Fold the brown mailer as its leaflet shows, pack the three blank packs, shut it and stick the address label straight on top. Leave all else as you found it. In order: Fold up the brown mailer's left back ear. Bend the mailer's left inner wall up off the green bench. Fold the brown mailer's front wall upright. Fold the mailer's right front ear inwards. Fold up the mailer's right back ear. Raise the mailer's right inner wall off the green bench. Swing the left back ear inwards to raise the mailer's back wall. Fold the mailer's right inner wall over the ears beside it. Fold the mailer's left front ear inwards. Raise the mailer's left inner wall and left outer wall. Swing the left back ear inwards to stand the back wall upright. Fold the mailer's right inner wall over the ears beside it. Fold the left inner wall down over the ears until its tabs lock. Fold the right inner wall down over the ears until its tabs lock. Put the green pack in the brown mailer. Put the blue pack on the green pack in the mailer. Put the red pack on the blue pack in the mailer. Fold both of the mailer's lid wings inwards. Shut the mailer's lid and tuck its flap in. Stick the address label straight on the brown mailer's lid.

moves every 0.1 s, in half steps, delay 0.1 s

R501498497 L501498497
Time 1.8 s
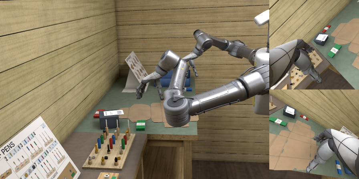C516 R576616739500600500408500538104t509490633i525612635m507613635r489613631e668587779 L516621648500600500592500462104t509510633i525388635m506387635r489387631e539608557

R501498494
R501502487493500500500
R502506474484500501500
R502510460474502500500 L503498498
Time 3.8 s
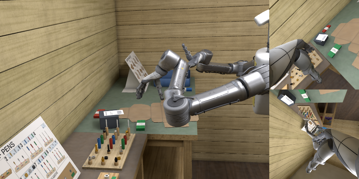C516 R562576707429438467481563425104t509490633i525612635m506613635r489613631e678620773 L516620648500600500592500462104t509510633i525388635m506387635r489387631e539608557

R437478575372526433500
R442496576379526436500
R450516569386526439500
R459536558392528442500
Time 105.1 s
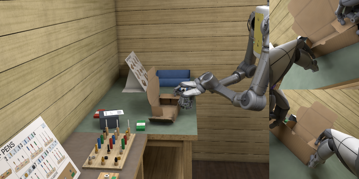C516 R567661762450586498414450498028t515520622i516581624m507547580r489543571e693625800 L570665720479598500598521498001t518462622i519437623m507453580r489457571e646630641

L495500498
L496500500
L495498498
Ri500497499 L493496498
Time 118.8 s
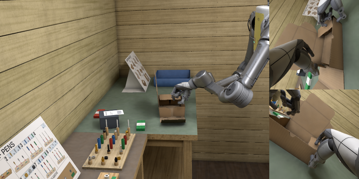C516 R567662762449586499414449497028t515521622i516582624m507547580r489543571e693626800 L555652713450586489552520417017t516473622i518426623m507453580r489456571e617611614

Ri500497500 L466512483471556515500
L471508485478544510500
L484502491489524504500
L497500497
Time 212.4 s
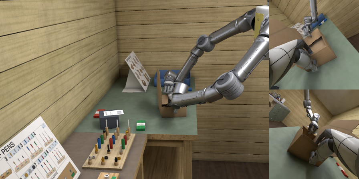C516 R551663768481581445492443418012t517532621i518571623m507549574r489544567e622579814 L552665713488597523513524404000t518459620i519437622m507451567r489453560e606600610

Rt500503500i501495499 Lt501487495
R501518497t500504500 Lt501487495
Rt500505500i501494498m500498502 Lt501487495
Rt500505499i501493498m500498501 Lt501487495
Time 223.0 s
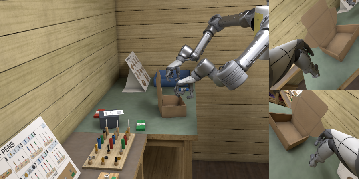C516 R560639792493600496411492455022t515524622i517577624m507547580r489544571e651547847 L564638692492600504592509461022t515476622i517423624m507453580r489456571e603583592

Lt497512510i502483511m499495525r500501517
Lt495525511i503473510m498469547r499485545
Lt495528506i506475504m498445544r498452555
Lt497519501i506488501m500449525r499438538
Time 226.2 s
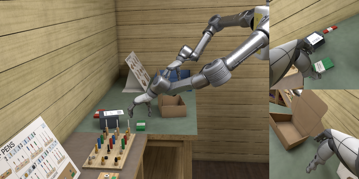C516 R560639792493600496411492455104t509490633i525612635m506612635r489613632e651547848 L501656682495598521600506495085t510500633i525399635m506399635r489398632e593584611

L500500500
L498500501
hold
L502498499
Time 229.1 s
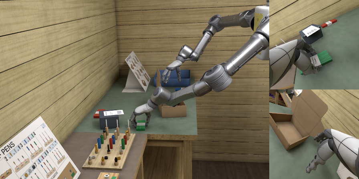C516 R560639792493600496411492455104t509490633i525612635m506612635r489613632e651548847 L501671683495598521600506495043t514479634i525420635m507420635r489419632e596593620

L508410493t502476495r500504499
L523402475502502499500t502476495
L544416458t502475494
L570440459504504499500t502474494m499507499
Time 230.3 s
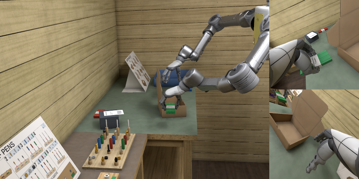C516 R560639792493600496411492455104t509490633i525612635m506612635r489613632e650547847 L546645677495596527599508491043t514479634i524420635m506420635r489420631e613584582

L561498578503504497500t502474494
L535498600504506499500t502475494i499513497m500507498e474542567
L514498608t502475494e462538582
L505498607502498499500t502475494e459536596
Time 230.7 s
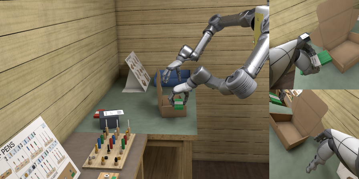C516 R560639792493600496411492455104t509490633i525612635m506612635r489613632e650547847 L557645694496596529599508488043t514479634i524420635m506420635r489420631e613593590

L505496607499494498500t502474494e462534606
L503494606496490500500t502474493e464530618
L499494607494488500500t502474493e465524626
L497496608494486500500t502474494e471518630
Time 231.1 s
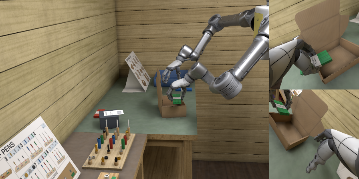C516 R560639792493600496411492455104t509490633i525612635m506612635r489613632e650547847 L557645718496596527600506493043t514479634i524420635m506420635r489420631e605600612

L496498606494486500500t502473493i499514497m500508498e479510629
L493514590494488500500t502473493e491506614
L491528567494492500500t502473493e499506590
L493522534498496501500t501474493e502504551
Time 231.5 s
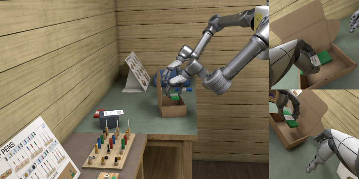C516 R560639792493600496411492455104t509490633i525612635m506612635r489613632e650547847 L555647739494597522600505502043t514479634i524420635m506420635r489420631e601603639

L498506507501498502500t501474494e500500517
Lt501474494
Lt501474494
Lt501474494
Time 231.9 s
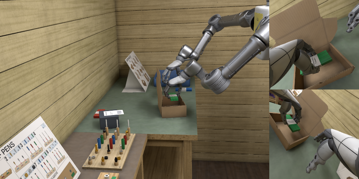C516 R560639792493600496411492455104t509490633i525612635m506612635r489613632e650547847 L554649742494598521600506504043t514479634i524420635m506420635r489420631e601603645

Lt501474494
Lt501474494m500507498
Lt501474494
L502498495t501474494
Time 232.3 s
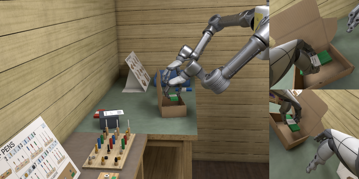C516 R560639792493600496411492455104t509490633i525612635m506612635r489613632e650547847 L554649742493598521600506504043t514479634i524420635m506420635r489420631e601603645

Lt501474493
Lt501474493
Lt501474493
L499510498t501473493m500508498
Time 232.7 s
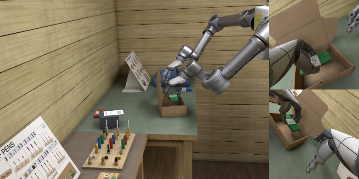C516 R560639792493600496411492455104t509490633i525612635m506612635r489613632e650547847 L554649742493598521600506504043t514479634i524420635m506420635r489420631e601604644

L492530496t501472493i499515497
L492548495t501472493
L497556497t501473493
L501558497t501473493i499514497e514514510
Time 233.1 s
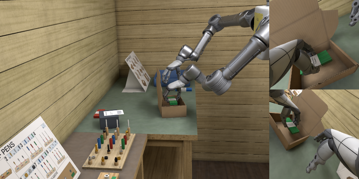C516 R560639792493600496411492455104t509490633i525612635m506612635r489613632e650547847 L553657742494598521600506504043t514479634i525420635m506420635r489420631e603605645

L503558497t501474493e513512512
L503548497t501474493e512510510
L503530497t501474493e508506510
L503516497t501474493
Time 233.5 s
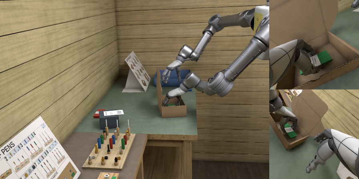C516 R560639792493600496411492455104t509490633i525612635m506612635r489613632e650547847 L553669742494598521600506504043t514479634i525420635m506420635r489420631e606608647

L501510497t501474494
L501506497t501474494
L502502499t501474494
Lt501474494
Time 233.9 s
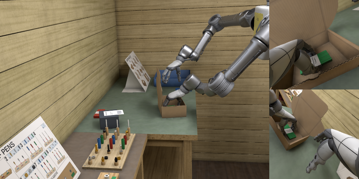C516 R560639792493600496411492455104t509490633i525612635m506612635r489613632e650547847 L553671742494598521600506504043t514479634i525420635m506420635r489420631e607609647

Lt501474494
Lt501474494
R511504519503492501500t501505500i500497500m500496500r500497500 Lt500487498i500507499m500504499r500502500
R530516559504474505500t501507500i500494500m500493500r500493500 Lt500499500i500500501m500501500r500500501
R543524588505464507500t501506500i500492500r500491500 Lt500501500i500499500m500499500r500499500
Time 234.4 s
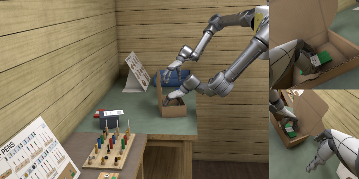C516 R562640795492600497414492450100t509494634i524608636m506610635r489611632e651546848 L553671742494598521600506504044t514480634i525420635m506420635r489419632e607609647

R549526599507460506500t501505500i500497499m500495500r500496500
R547526600507460506500i500499499m500496500r500496500 L504500499t500501500i500499499m500499500r500499499
R547526598507460506500t500504501m500499500 L501496497m500499500r500499500
R549526597507460506500t500501500i500498500m500498500 L501484497t499506500i500496500m500495500r500495500
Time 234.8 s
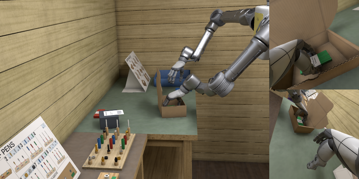C516 R571646816487599498432490427087t510500634i524603635m506603635r489603632e654538850 L553671742494598521600506504047t513481634i525418635m506418635r489418631e607609647

R549526597507460506500 L501464497t498509500i500492500m500492500r500492500
R549526599508460505500 L506442498t499507500i500494500m500494500
R549526599508458505500 L508424497t500502500e476480492
R549526597507458506500 L509414497e472474493
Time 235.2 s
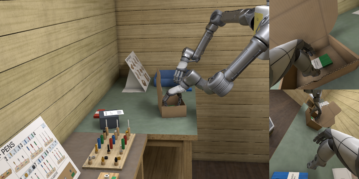C516 R581652838482598499458491410085t510501634i524602635m506602635r489602632e655539850 L553662742493597521600506504062t512489634i525411635m507410635r489410631e606608646

R546528596508460505500 L510410498e473474497
R536522574508470504500e492560490 L511426479496504501500
R519510535504486500500e500540494 L515456441492514501500
R508500505502496499500 L517478413490520502500
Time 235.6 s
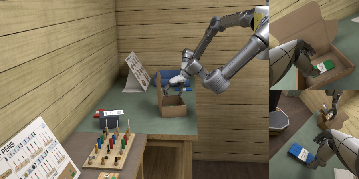C516 R589657856478598498482494402085t510501634i524602635m506602635r489602632e654549849 L555646739493598520600507501061t512488634i525411635m507410635r489410631e600603642

L519484401491522503500
L519486401488524502500e496472403
L518486404488524502500e497462405
L517486408488522502500e501458406
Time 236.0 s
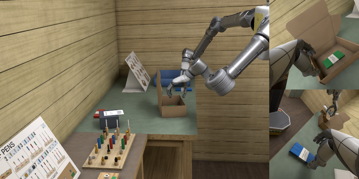C516 R589657856479598498483494402085t510501634i524602635m506602635r489602632e654550848 L559642718493599513598509484061t512488634i525411635m507410635r489410631e600599622

L517486408488522502500e508456407
L519486406488522502500e514452405
L518486404490522502500e519448406
L515490424492518501500e514456429
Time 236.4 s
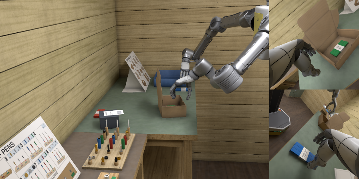C516 R589657856479598498483494402085t510501634i524602635m506602635r489602632e654550848 L562639699492599506594510467061t512488634i525411635m507410635r489410631e602590601

L509496460
L503498490
hold
hold
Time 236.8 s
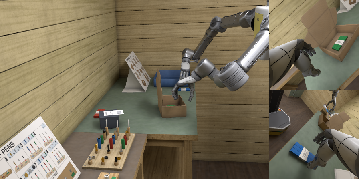C516 R589657856479598498483494402085t510501634i524602635m506602635r489602632e654551848 L564638692492600504592509461061t512488634i525411635m507410635r489410631e604584591

hold
hold
R502494495 L504498492
R502494495
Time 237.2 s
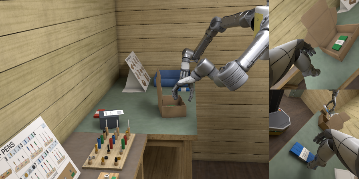C516 R589657856479598498483494402085t510501634i524602635m506602635r489602632e654550848 L564638691492600504592509462061t512488634i525411635m507410635r489410631e604584591

hold
hold
hold
R501528497t500503500i500498500m500498500r500499500
R501556497t501506500i500495500m500494500r500496500
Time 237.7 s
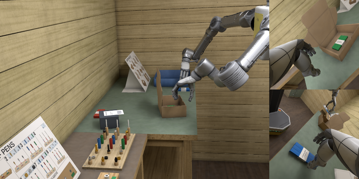C516 R589657856479598498483494402085t510501634i524602635m506602635r489602632e654550849 L564638691492600504592509462061t512488634i525411635m507410635r489410631e604584591

R501562497t501509500i500492500m500491500r500493500
R501548497t502510500i500490500m500490500r500490500
R501534497t502511500i500489500m500490500r500489500
R503522497t502511500i500489500m500490500r500489500
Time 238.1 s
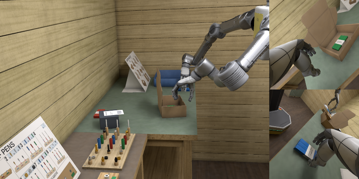C516 R589669856479598497483494402067t512510634i524593635m506592635r489594632e651563844 L564638691492600504592509462061t512488634i525411635m507410635r489410631e604584591

R503512497t502510500i500490500m500489500r500490500
R503508497t501504501i500498500m500494500
Rt500506500i500497500m500499500r500495500
Rt501519496i500490498m500497498 L500500500
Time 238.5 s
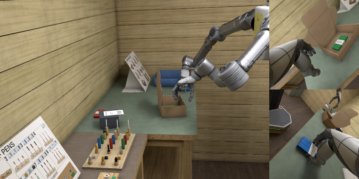C516 R589672856478598498483494402047t513519634i524582635m506581635r489581632e651567843 L564638691492600504592509462061t512488634i525411635m507410635r489410631e604584591

Rt503531491i499483496m500493497
Rt502532491i499484496m500492498r500494498
Rt503533491i498481496m500489498
Rt503533491
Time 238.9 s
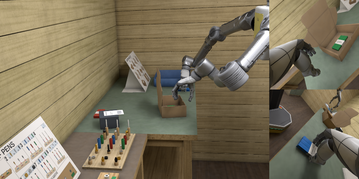C516 R589672856478598499483495402043t514521634i525580635m507581635r489578630e651567843 L564638691492600504592509462061t512488634i525411635m507410635r489410631e604584591

Rt503533491r500496500
Rt502531491i499482496r500498500
Rt502529492i499484496m500491498
Rt502528493i499485497m500492498
R503502497t502526494i499486497
R503492497t502525494r500499500
R503476497t501525494
R503438497t501524494
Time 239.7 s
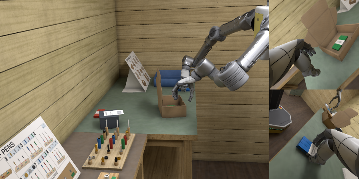C516 R589671856478598498483494402043t514521634i525580635m507581635r488577631e651564844 L564638691492600504592509462061t512488634i525411635m507410635r489410631e604584591

R502404495500502500500t501524494i498487497e511408530
R501392491499512498500t501524494m499492498
R498402482497522499500t501524494
R483434455496530500500t501524494i499486497
